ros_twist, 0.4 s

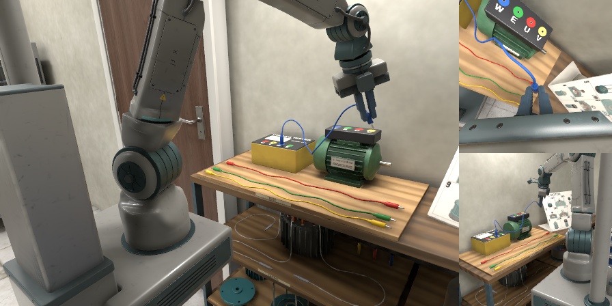R 486 -326 245, 30 -20 -93, 49 -81 33, 10. Camera -292 -500 406, 74 59 -31, 61 -79 -6

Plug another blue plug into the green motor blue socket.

twist: {linear: {x: 0.084, y: 0.091, z: 0.008}, angular: {x: 0.36, y: -0.43, z: -0.40}}
gripper: {position: 0.000}
